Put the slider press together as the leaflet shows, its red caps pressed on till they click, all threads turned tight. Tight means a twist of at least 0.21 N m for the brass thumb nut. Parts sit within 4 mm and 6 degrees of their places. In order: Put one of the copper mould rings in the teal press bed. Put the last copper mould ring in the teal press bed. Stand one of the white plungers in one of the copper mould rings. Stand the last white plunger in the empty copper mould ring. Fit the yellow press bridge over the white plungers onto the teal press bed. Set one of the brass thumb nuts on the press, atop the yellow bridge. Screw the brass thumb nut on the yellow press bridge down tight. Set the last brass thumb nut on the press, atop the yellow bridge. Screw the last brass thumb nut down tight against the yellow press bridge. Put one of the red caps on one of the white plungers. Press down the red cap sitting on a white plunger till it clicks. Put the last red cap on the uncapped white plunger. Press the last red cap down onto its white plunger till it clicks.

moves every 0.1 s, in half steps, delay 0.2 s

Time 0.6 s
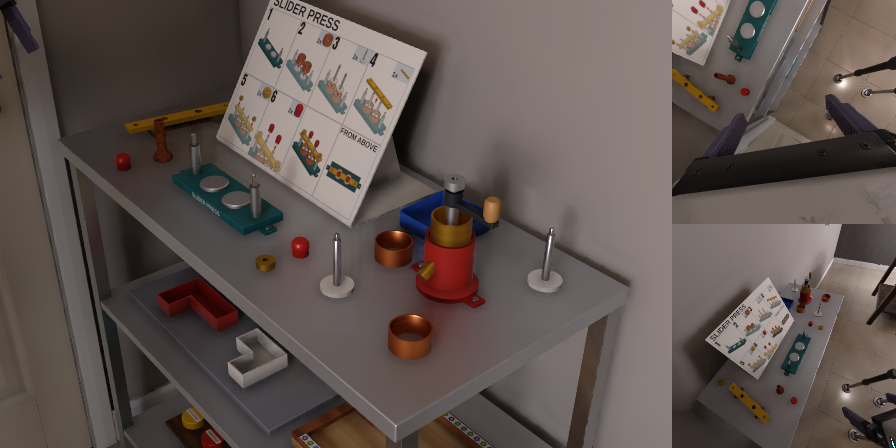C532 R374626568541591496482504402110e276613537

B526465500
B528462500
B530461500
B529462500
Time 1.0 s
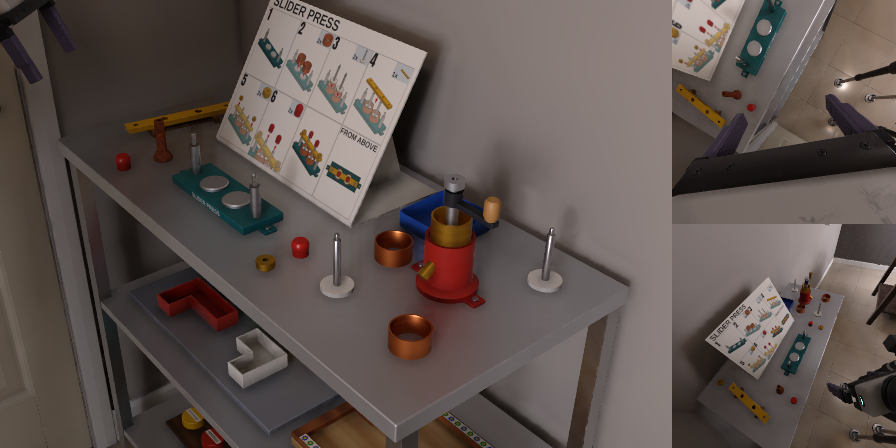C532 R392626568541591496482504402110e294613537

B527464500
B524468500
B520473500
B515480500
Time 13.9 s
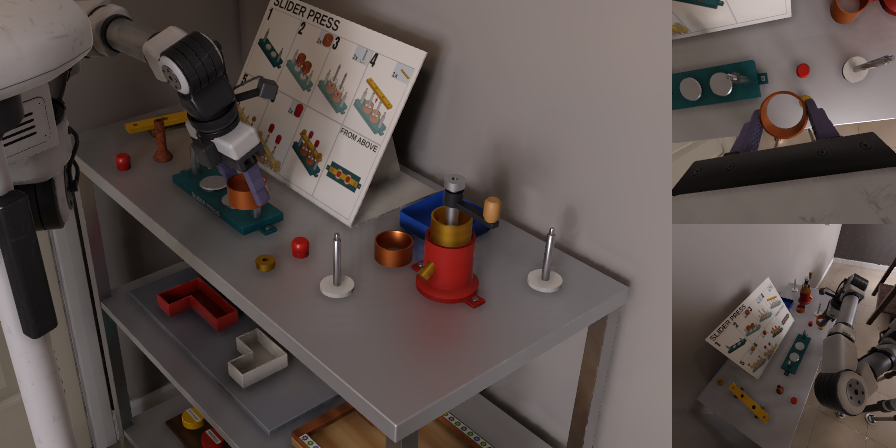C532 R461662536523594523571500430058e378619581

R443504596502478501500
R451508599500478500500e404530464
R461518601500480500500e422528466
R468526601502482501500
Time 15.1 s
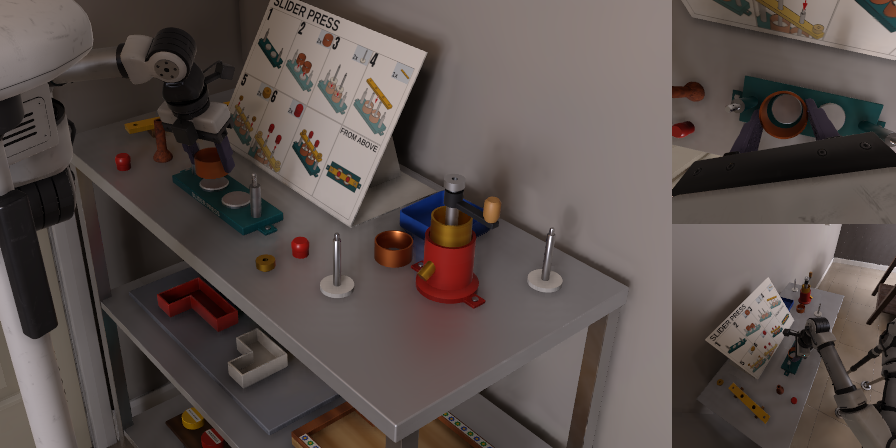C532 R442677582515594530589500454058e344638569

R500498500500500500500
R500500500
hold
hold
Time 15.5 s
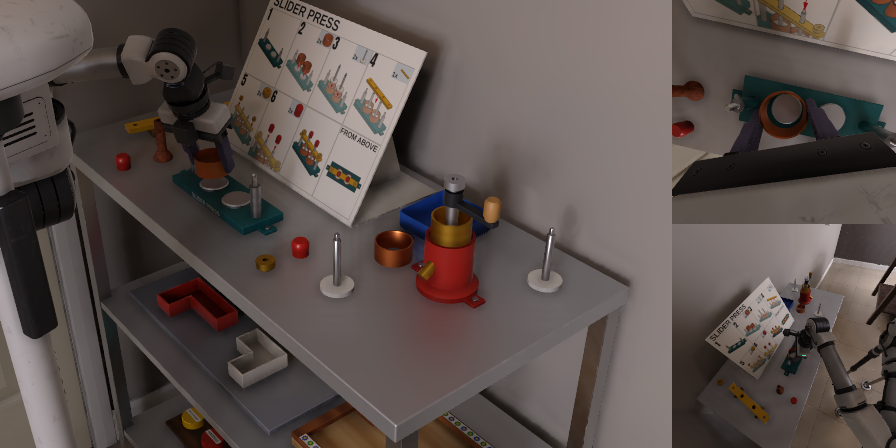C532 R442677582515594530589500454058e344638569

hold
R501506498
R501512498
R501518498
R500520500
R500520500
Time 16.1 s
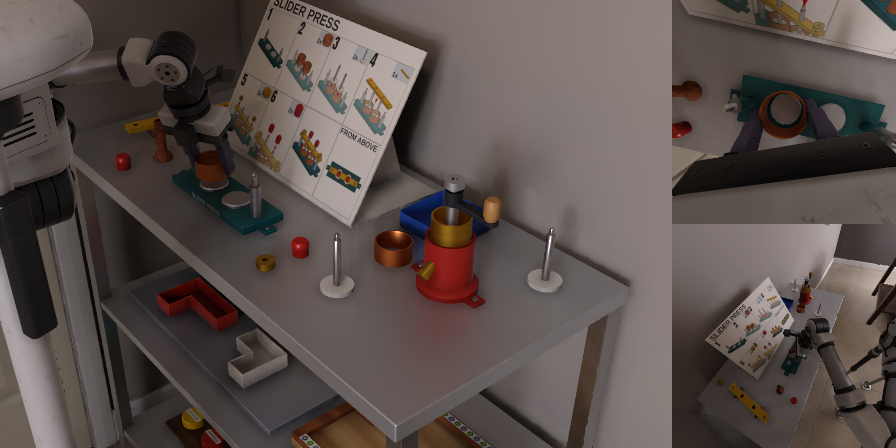C532 R443679582515594530589500454058e344639569

R500520500
hold
hold
hold
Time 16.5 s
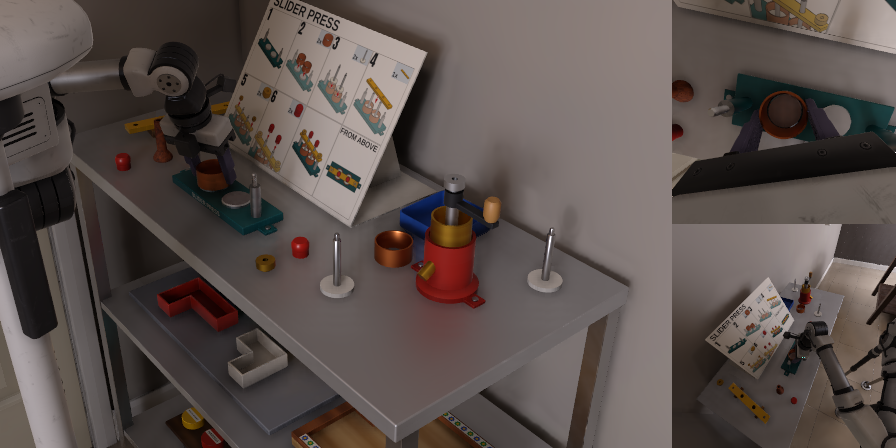C532 R443683582515594529589500454058e344641569

R500500500500500500514
hold
hold
hold
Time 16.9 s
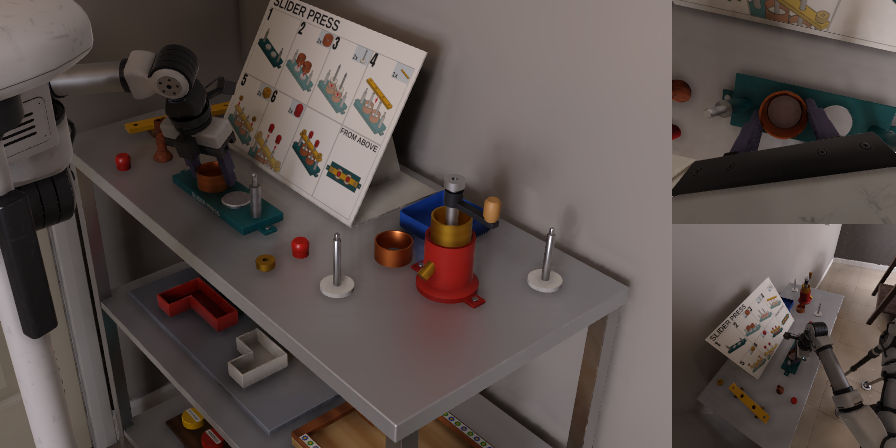C532 R443683582515594530589500454066e344641569

hold
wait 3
R509474494
R521446485500504500506
R543438470500512500500
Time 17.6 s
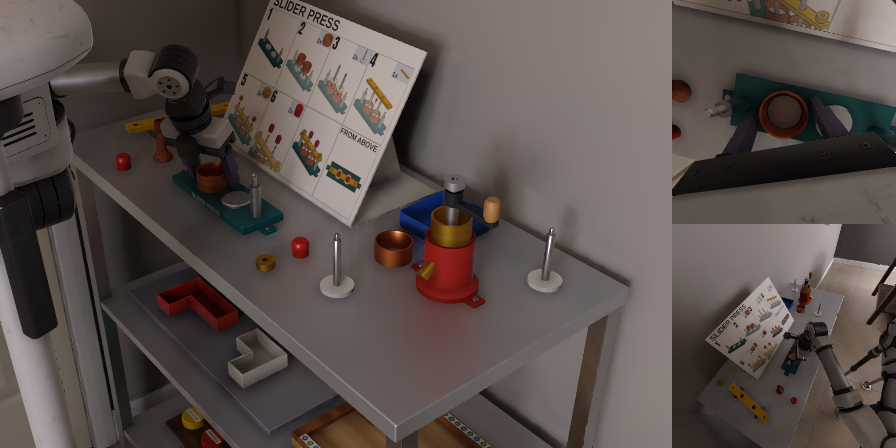C532 R443681581515594530589500454072e344640570

R566446457500520500500
R580460449500526500500
R585470445500532500500
R587480442500536500500
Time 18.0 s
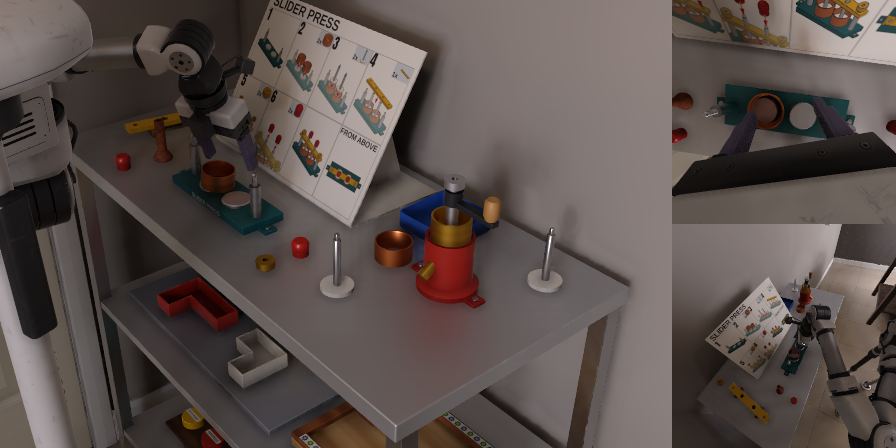C532 R456670573519594527582500443078e358632576

R588488440500538500500e596492528
R588492440500538500500
R588494440499540497500
R588496440499540497500
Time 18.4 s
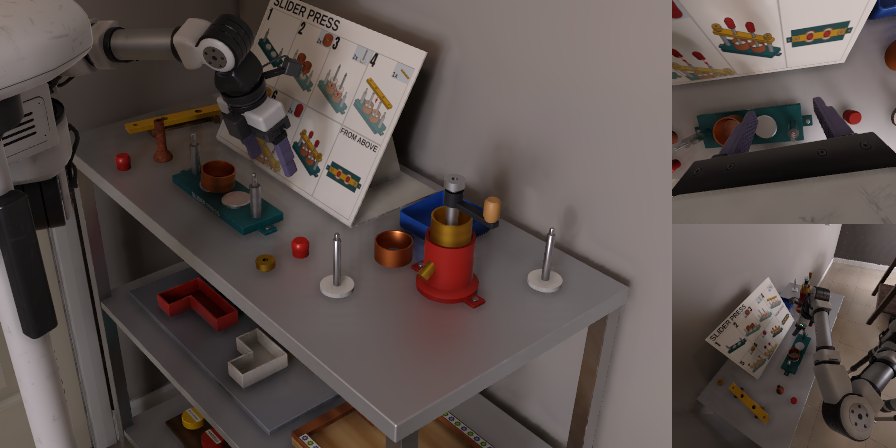C532 R475666560525594521564501423078e378629583

R588498440500540500500
R588500440500540500500
R588502440499538497500
R588506440499536497500
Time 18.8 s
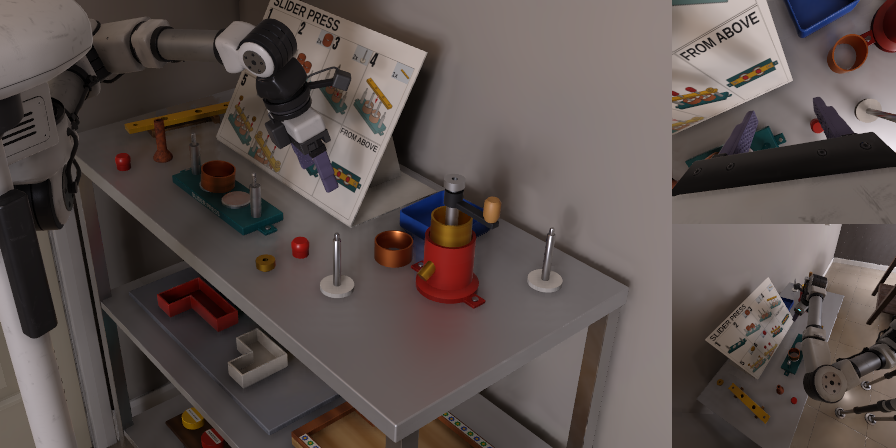C532 R494666547530594513538501408078e398627584

R586510441500532500500e594512487
R581524445500528500500
R571536453499522497500
R547542471499514497500
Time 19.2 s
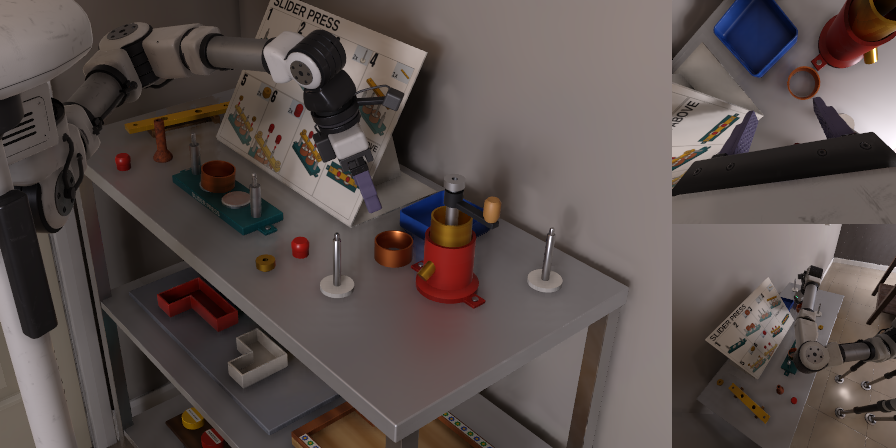C532 R512669534532594505515500401078e418630581

R523542486
R508526495
hold
R499500502500500500500
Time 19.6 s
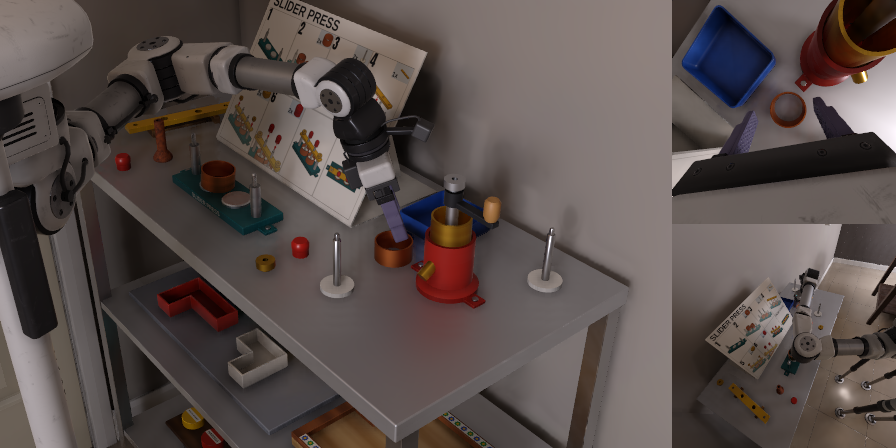C532 R519677530533594503508500400078e425633580

R499500502
hold
hold
R497522498
R495544497
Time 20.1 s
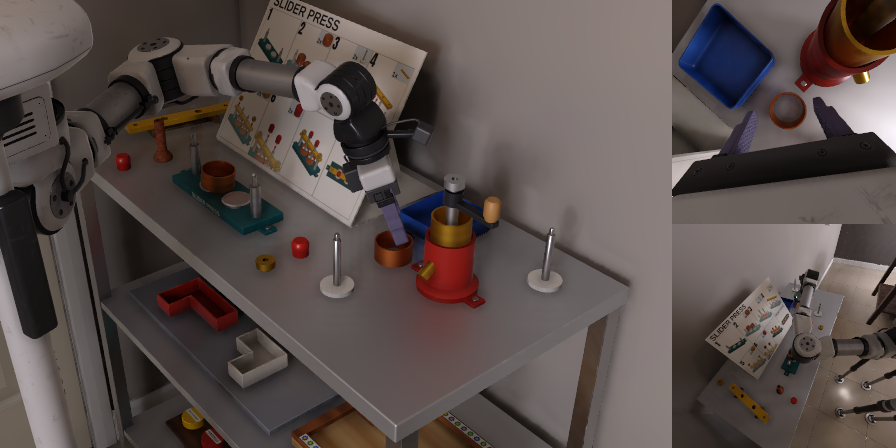C532 R519677530533594503508500400078e425633580

R495550497
R498540499
R500524500
hold
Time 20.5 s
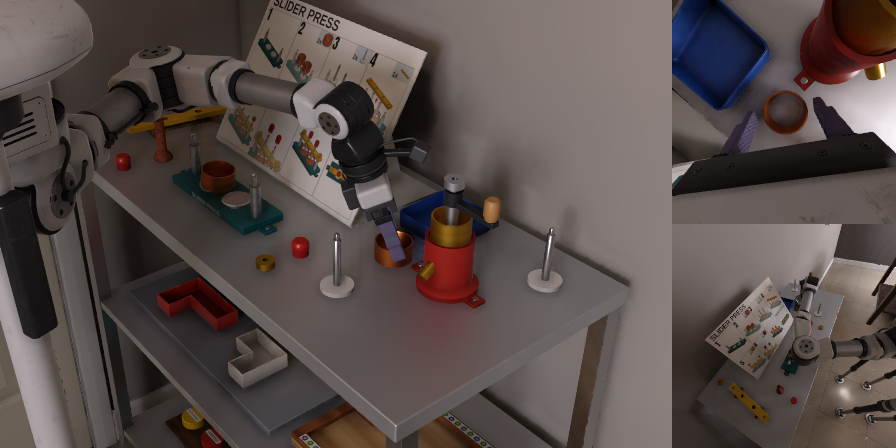C532 R518686530533594503508500400078e424638580

hold
R500500500500500500460
R500500500500500500460
R500500500500500500460
R500500500500500500460
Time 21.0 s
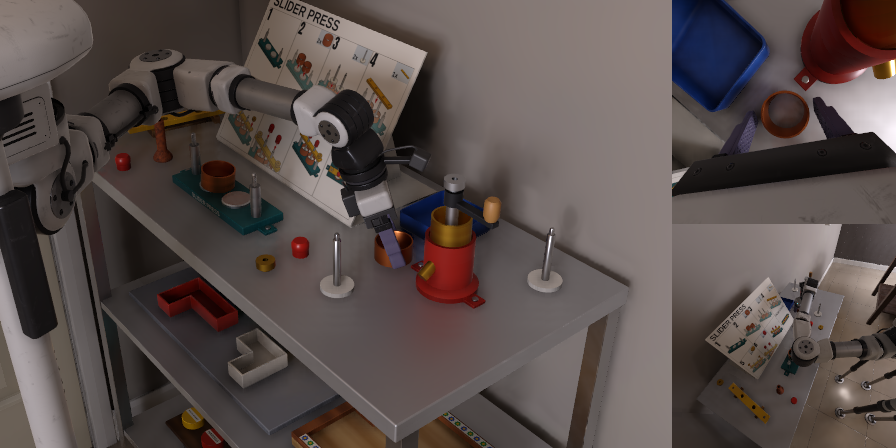C532 R518687530533594503508500400075e424638580

R500500500500500500460
R500500500500500500490
R500500500500500500490
R500500500500500500490
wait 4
R490470508500496500500
R479442518500492500500
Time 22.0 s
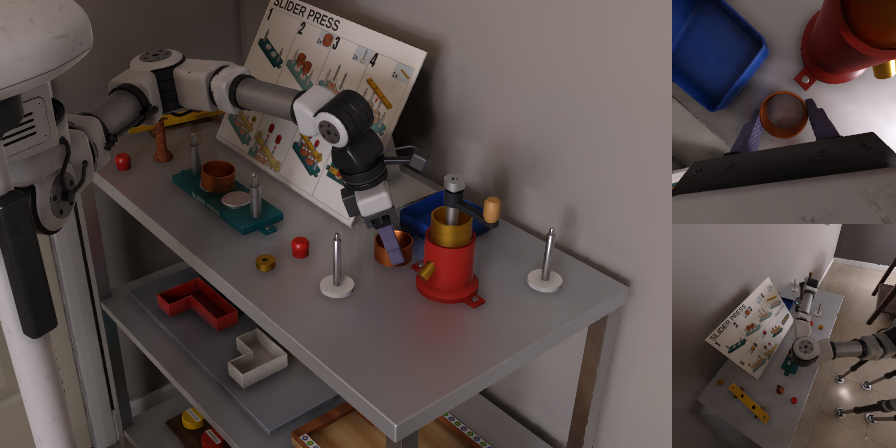C532 R518687530533594503508500400058e424638580

R462426533500480500500
R447428549500466500500
R433440559500456500500
R424454563502450501500e426474512
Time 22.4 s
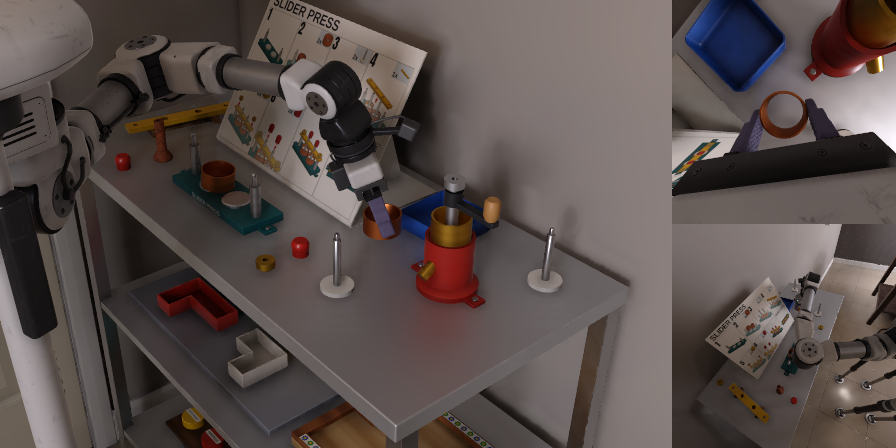C532 R511673537533594508523500403058e416631582

R419466567501446503500
R415476569499442502500
R412486570499440502500
R412490567502438501500
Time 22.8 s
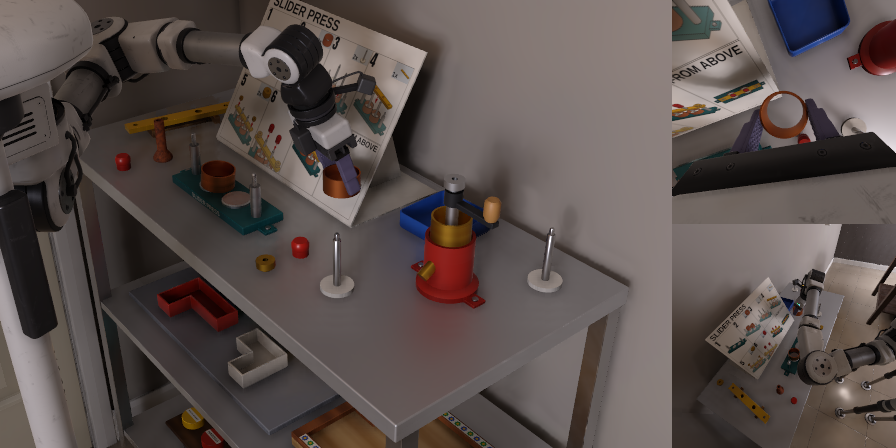C532 R494665551528594519559499419058e399626584

R408494565502440501500
R406498561499442502500
R403508554499446502500e418504487
R405518541502452501500e416490479
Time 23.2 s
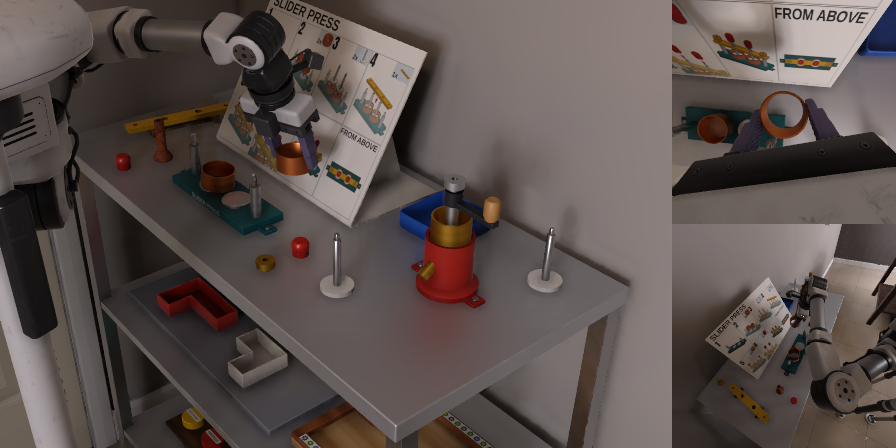C532 R474664565517594529588499452058e381622582

R415540514502458501500e426474474
R428556489499466502500e446486480
R456558483499482502500
R480550490
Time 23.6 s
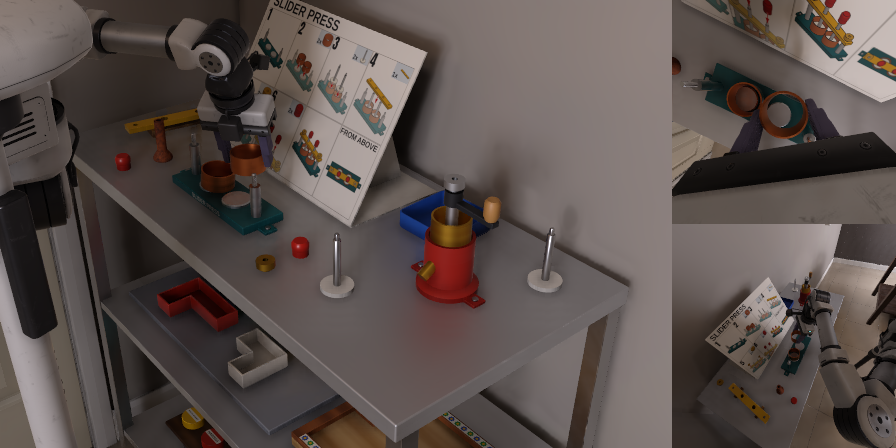C532 R456672569506594533598500482058e366620578

R495528497
R499508497
hold
R500500500
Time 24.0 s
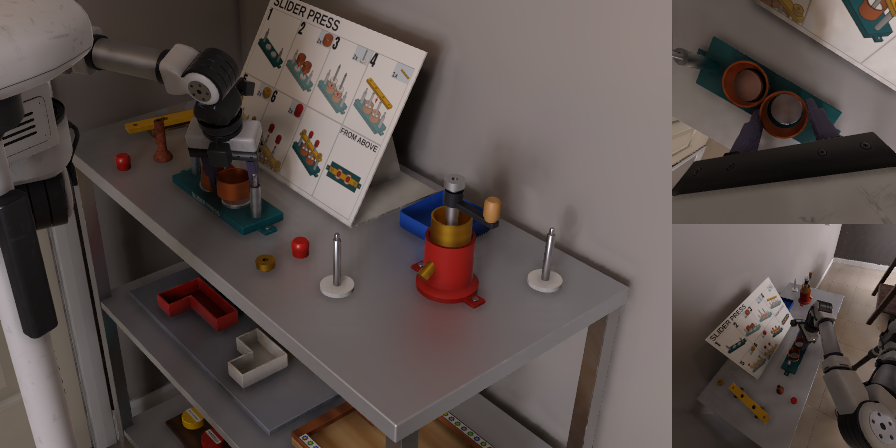C532 R453679567505594533599500484058e364623578

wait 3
R502506501
R503514502
R502520501
R500520500
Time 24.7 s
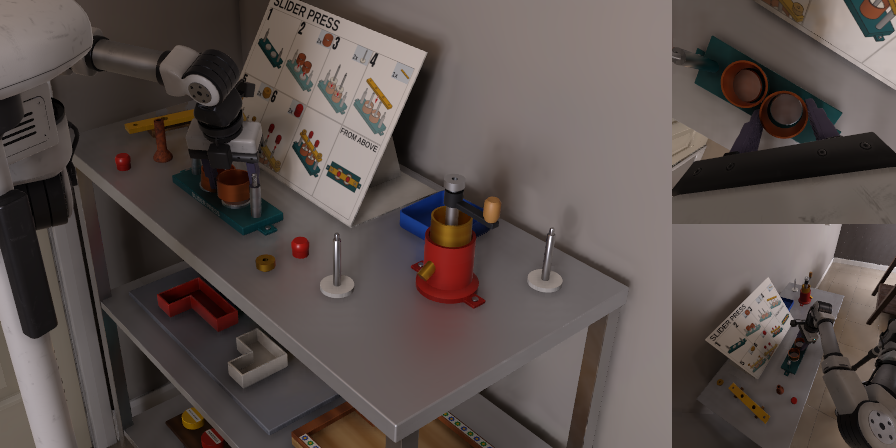C532 R454680568505594533599500484058e365624578

R500512500
hold
hold
R500502500500500500514
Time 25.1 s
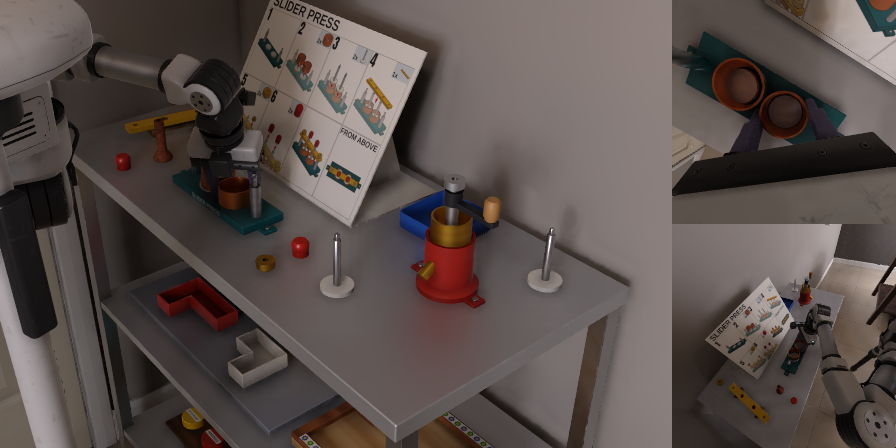C532 R454683568505594533599500484058e365625578

hold
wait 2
R500500500
hold
hold
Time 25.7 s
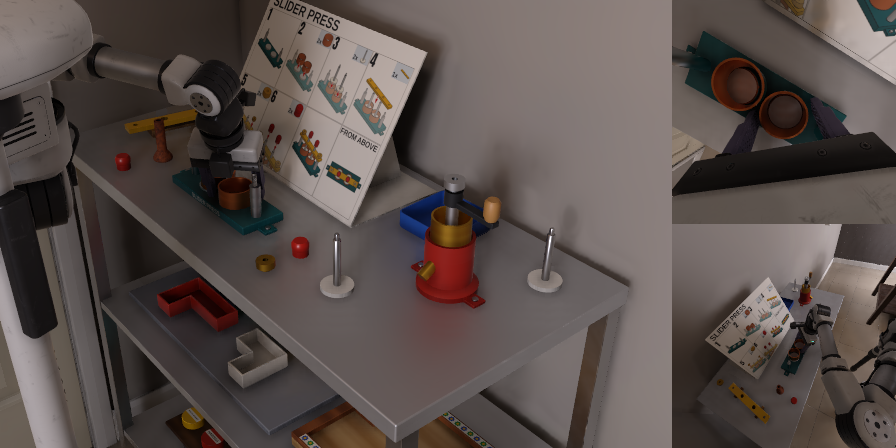C532 R454683568505594533599500484072e365625578

hold
R507472497
R515442491500502500468
R533426478500510500500
R549424468500518500500
R560428458500524500500
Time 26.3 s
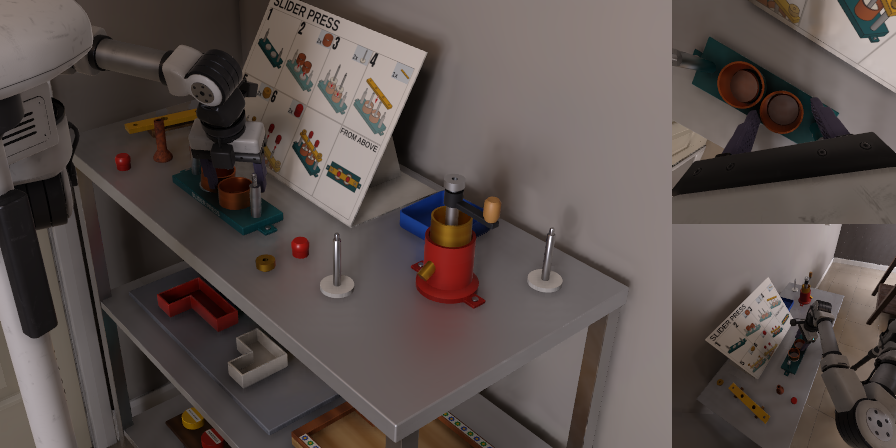C532 R456675566506594533598500482072e368620578

R563434450500528500500
R563446439497532501500
R561458427497536501500e579482503
R559472419500536500500e583486501
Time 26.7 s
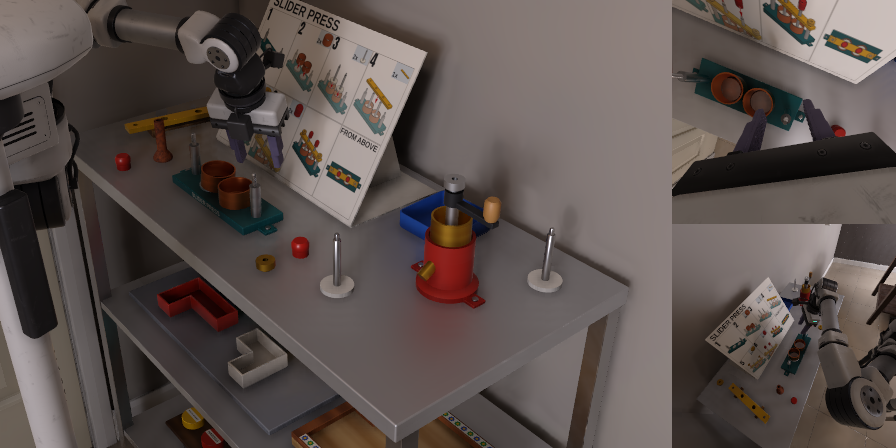C532 R469660556512594531593500464040e383612579

R556480413500536500500
R554488409498536499500
R552492408498534499500
R551498409499532502500
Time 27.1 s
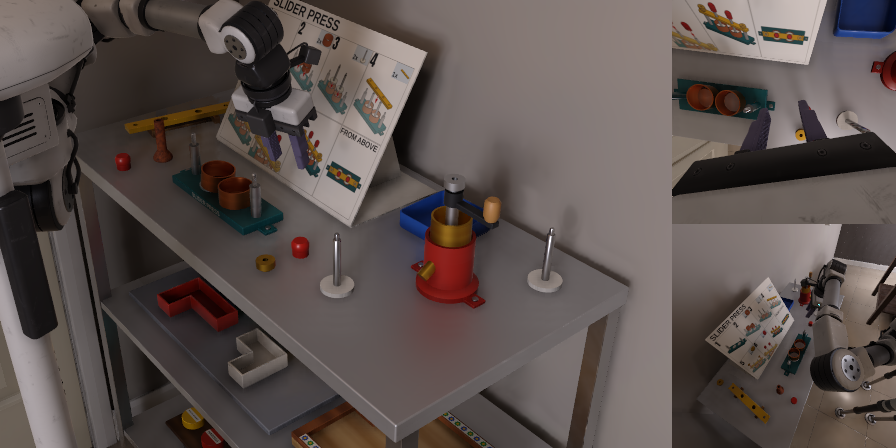C532 R481654538519595526581500441040e401608579

R551504409499530502500
R548518414498526499500e588502478
R542532427498520499500
R529540452498512499500
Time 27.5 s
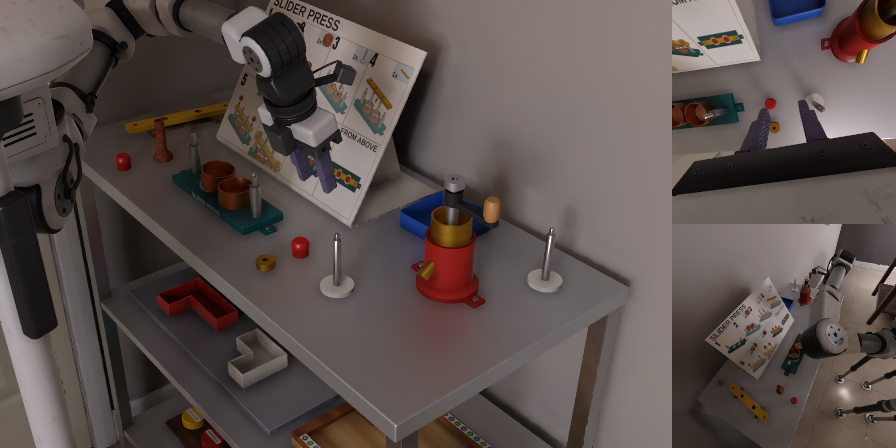C532 R492654519524595521565501424040e421606574

R515540476500506500500
R504526493
hold
R500500500498500499500
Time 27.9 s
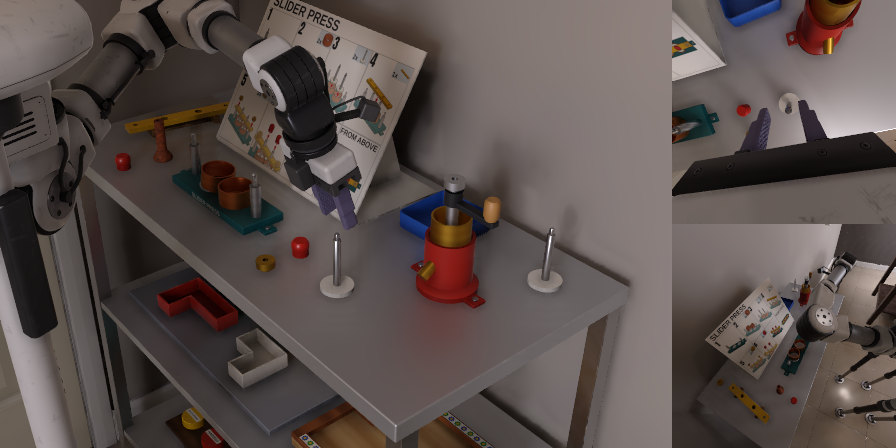C532 R498663510525595519558501419040e429608572

hold
hold
R498528499
R495554497
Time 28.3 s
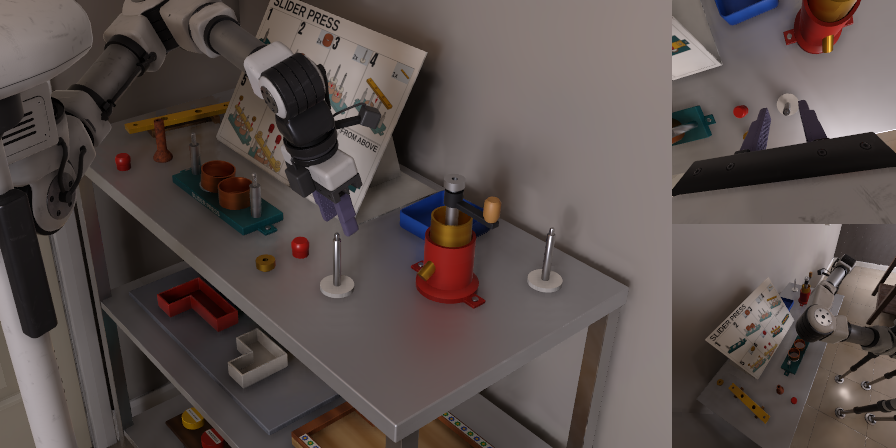C532 R498663510526595518558500419040e428609572

R498562496
R498552499
R498532499
hold
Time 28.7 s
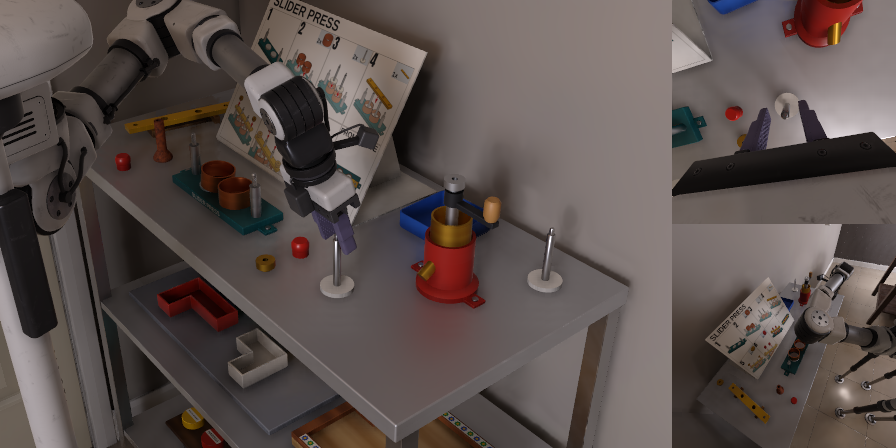C532 R497673509526595518559500419040e430613573

hold
R500498500500500500460
hold
hold
hold
